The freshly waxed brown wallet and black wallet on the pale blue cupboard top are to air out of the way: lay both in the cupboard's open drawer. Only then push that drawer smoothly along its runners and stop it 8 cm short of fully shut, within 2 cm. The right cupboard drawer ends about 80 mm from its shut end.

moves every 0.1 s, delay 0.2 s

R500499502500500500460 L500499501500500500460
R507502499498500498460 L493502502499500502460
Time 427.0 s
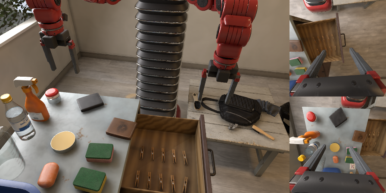C541 R429601404500600500598500480080e432539453 L559617382500600500598500480080e574549430

R519506497495500495460 L481506504497500506460
R521506496494500495460 L479506505497500507460
R513503499496500496460 L487503503498500505460
R504500500498500498461 L496499501499500502460
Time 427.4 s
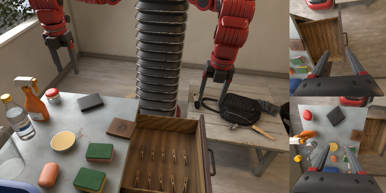C541 R434603403504600496598495480039e432544454 L554619383495600498598505480042e574553432

R501500501500500499500 L500499501500500501460
hold
L500499501
R500499502
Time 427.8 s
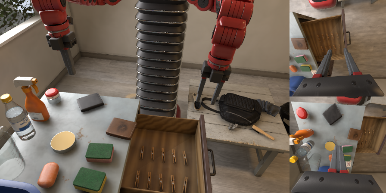C541 R435603402506600495598493480000e431545455 L553619383493600497598507480028e574553432

hold
hold
hold
hold
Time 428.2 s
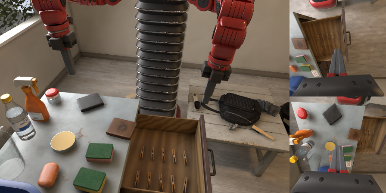C541 R435603403506600495598493480000e431545455 L553619383493600497598507480000e574553432

hold
R500498502 L501498502
R500498503
L501498502
L500498502
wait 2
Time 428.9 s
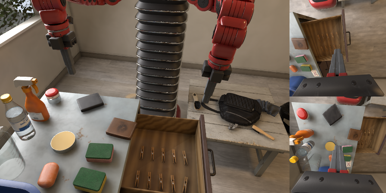C541 R435603403506600495598493480000e431545455 L553619383493600497598507480000e574553432

R501499501
R502499500
R504498497499500498500
R507498493497500496500
R509498488496501494500
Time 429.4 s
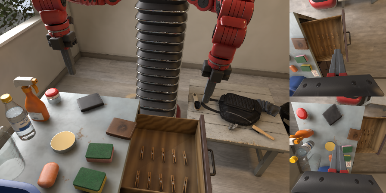C541 R436603402506600494598493480000e431544455 L553619383493600497598507480000e574553432

R513498485495502492500
R516499481494502490500
R518501479494502489500
R518503478494503488500
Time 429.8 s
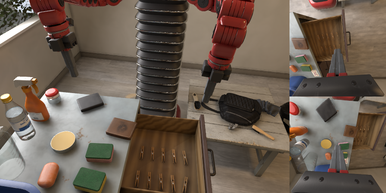C541 R441603396516598488596482479000e430547452 L553619383493600497598507480000e574553432

R519506477493504487500
R519511476493505487500
R518517478494506487500
R517524481496507488500
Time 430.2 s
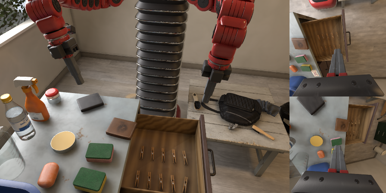C541 R447605388529594481592467477000e429550450 L553619383493600497598507480000e574553432

R515530484497507489500
R514536488498508492500
R512542493498508494500e524578491
R510547499499508496500e529584494
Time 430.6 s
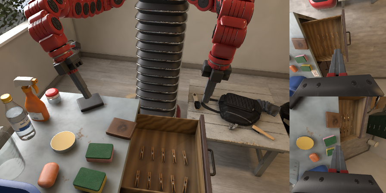C541 R454617380542587474582452470000e429562448 L553619383493600497598507480000e574553432

R507560508501507501500e532582500
R505575519504507505500e529574510
R504571523504505509500e527559516 L500499502
R502555523503503510500e521541517 Le499500497
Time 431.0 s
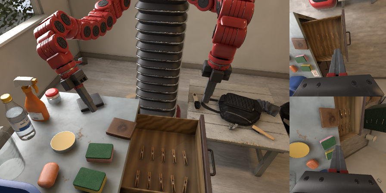C541 R457634380543585471577448463000e437587447 L553619383492600498598507480000e574553432

R500543521502502511500e517530517 L501498502
R499538523501501512500 L500499501
R499534526500499516500 L500501501
R498518525498498518500
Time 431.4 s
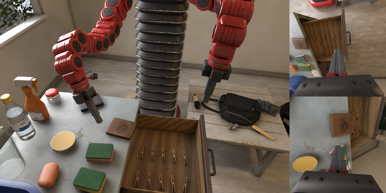C541 R457654387534591475581458459000e445602452 L553619383493600497598507480000e574555432

R496514524499497517500
R496514519501495515500e512524510 L500498502e500493499
R496510515501494514500e483521512 L498499501
R496505513500494514500e464507518
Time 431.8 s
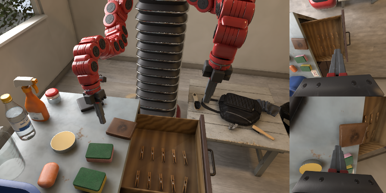C541 R457660395516595474590475463000e461609458 L553619383492600497598507480000e575554432

R498501513499492514500e462480524 L498499501e500500498
R502491511498492514500e473471522 L501497501e498500500
R502485508496492513500
R502480506496494511500 L501500502
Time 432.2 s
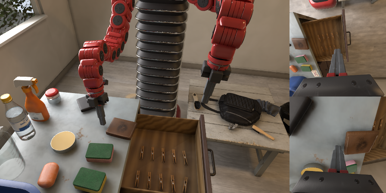C541 R455666398509597477593483466000e455614461 L553619383493600498598507480000e574553432

hold
R503485500498498504500 L499499502
hold
R500499500
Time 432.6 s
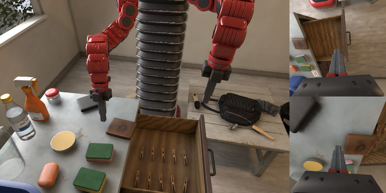C541 R456662400499596473596493472000e450607466 L553619383492600498598507480000e574553432

hold
hold
hold
hold
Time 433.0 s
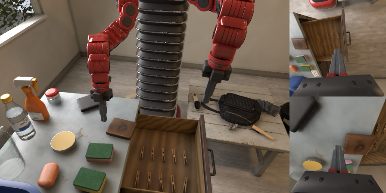C541 R456662400499596474596493473000e450606466 L553619383493600497598507480000e575553432

R497499502 L499499501
hold
hold
hold
hold
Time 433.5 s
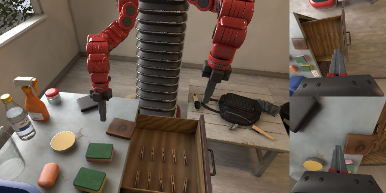C541 R456662400499596474596493472000e450606466 L553619383493600498598507480000e574553432

L499498501499500500500
L493498498498501501500
Re503500498 L485499494497502501500e491505496
Re503499498 L476500490496504502500e485510494
Re502499498 L468501486494504503500e480514493
L461502484493505505500
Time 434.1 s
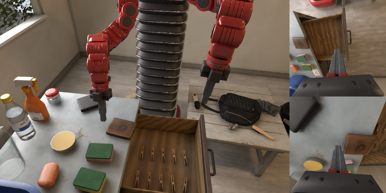C541 R456662400499596474596493472000e450606466 L550619382492600495597507478000e571555431

L455503484492505505500
Re501498498 L450505484492505506500e465526495
L448510487492504506500e459537497
L446518490493503506500e455542501
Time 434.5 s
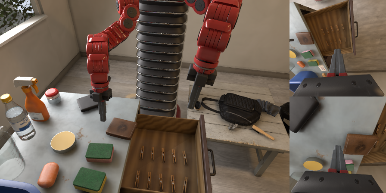C541 R455662400499596474596493472000e450606466 L535620375485598488595511471000e563560429

L447525495493502505500e455542505
L452528499494500504500e456541509
L455532505e455541513
L460537511497499501500e457541517
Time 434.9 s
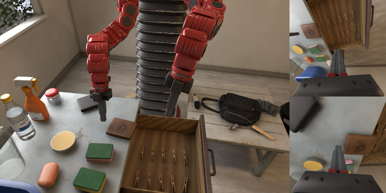C541 R456662400499596474596493472000e450606466 L517626371478596481593514467000e550572429

L467541516498499499500e459541520
L473543521499499498500e462541524
L480541523499498496500e465536525
L486540525500498495500e470533524
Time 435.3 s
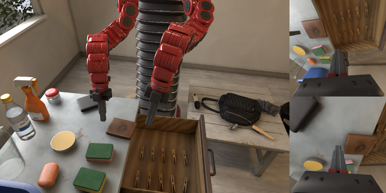C541 R455662400499596474596493472000e450606466 L501641375477595477593515467000e530590437

L490535524500499495500e476528524
L494530522500499495500e481523520
L497523518500499496500e486518516
L499515513500499497500e491513511
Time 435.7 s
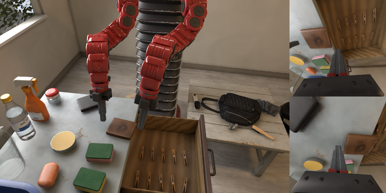C541 R455662400499596474596493472000e450606466 L495656384482596477594510468000e520602447

L501508508
hold
hold
hold
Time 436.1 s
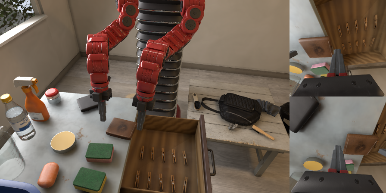C541 R455662400499596474596493472000e450606466 L495662388486596477595507469000e518606450

R502506500500499500500 L499506502500499500500
R504512499500498500500 L498513503
R507516498 L497517503500498500500
R509515498499498500500 L496515503
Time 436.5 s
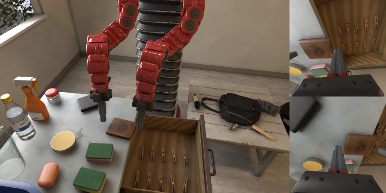C541 R456664399500596474596493474000e451607466 L494665388486596478595507470000e518607451

R510510498 L493509504
R511504499 L491503504
R510500499 L491499503
R509500499 L493498502
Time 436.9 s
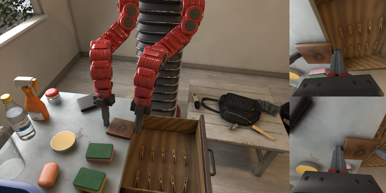C541 R459669398500596473597493475000e453610466 L492669390487596477596507471000e517609452

R508500499 L494498502
hold
hold
hold
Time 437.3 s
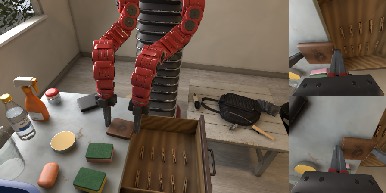C541 R460669398499596473597494475000e455610465 L491669389488597477596506472000e516609452

R508490501 L498488504
R513480502500499499500 L503479506500500502500
R528479506500498499500 L517478511500499502500
R543486511500496498500 L533486516500498501500
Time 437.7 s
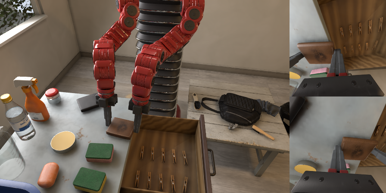C541 R461666398498596473597495475000e455608465 L492666390488596477596506472000e515608453

R555493514500495498500 L544493519500497501500
R558497515500494498500 L548498521501496501500
R559498515500494498500e523494502 L550499521501496501500e505490520
R559499515501494498500e523491502 L549500521501496501500e503487517
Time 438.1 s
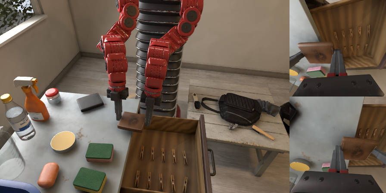C541 R477662403499596473598495479000e461609466 L508662396488596475597506477000e518611460

R560498515500495498500e527494500 L550498522501497501500e505485514
R559501516500495498500 L550501523501496501500e511497509
R552510514500495498500 L543510519502497500500
R545519511500495498500 L535520516502497500500
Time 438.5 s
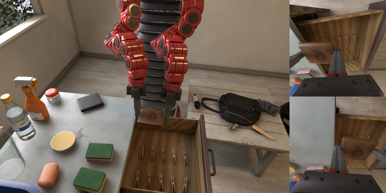C541 R494663408500596474598495483000e467607466 L526662402489596475598506481000e519608465

R530524508 L521527511
R517523505 L507524506
R508515503 L497515503
hold
